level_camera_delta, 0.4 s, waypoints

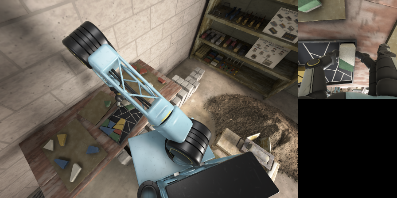R -220 970 557, 5 100 6, 60 -8 79, 43, tips 0 -35 176, 30 102 174, 0 31 178, -30 98 175. Base. Camera 1024, 0 85 52, 100 0 0

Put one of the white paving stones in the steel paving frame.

R500512500503500498485t500516495i500506496m500475492r500500500 B500500500
